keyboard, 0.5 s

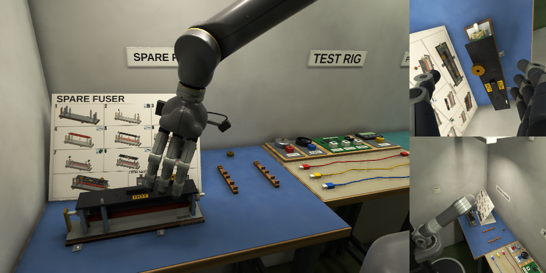R -67 300 511, -22 97 3, -12 0 -99, 140, tips 0 -83 177, 30 80 178, 0 80 179, -30 80 179. Camera 440, 1 39 92, 100 -3 0

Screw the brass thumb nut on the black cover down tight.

> q2 l1 x33 thumb 0 11 -1 index 0 -21 0 middle 0 -20 -1 ring 0 -20 0
